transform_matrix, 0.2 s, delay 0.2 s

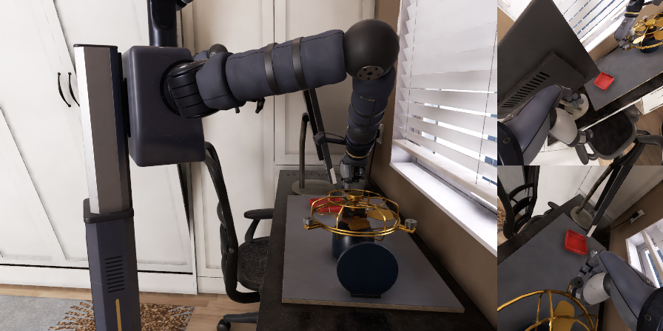R 535 -176 143, 0 -1 -100, 53 85 -1, 10, tips 17 29 124, 16 62 124, 6 45 62, -10 43 56, -22 42 51. L 420 241 360, -1 1 -100, -87 50 1, 56, tips 15 -11 124, 23 -83 125, 7 -82 125, -10 -40 66, -21 -39 60. Base. Camera -117 -932 454, 41 89 -23, 91 -42 -2
right matrix: -0.848 0.529 -0.002 0.535 0.529 0.848 -0.005 -0.176 -0.001 -0.006 -1.000 0.143; gripper: 0.010; thumb: 0.017 0.029 0.124; index: 0.016 0.062 0.124; middle: 0.006 0.045 0.062; ring: -0.010 0.043 0.056; little: -0.022 0.042 0.051
left matrix: -0.498 -0.867 -0.006 0.420 -0.867 0.498 0.008 0.241 -0.004 0.009 -1.000 0.360; gripper: 0.056; thumb: 0.015 -0.011 0.124; index: 0.023 -0.083 0.125; middle: 0.007 -0.082 0.125; ring: -0.010 -0.040 0.066; little: -0.021 -0.039 0.060
base: 0.000 0.000 0.000

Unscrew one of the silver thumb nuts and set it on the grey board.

right matrix: -1.000 -0.018 -0.005 0.535 -0.018 1.000 0.003 -0.177 0.005 0.003 -1.000 0.143; gripper: 0.000; thumb: 0.016 0.049 0.117; index: 0.018 0.046 0.119; ring: -0.010 0.044 0.056
left matrix: -0.498 -0.867 -0.007 0.421 -0.867 0.498 0.010 0.239 -0.005 0.011 -1.000 0.360; thumb: 0.015 -0.012 0.124; middle: 0.007 -0.083 0.125; ring: -0.010 -0.040 0.067
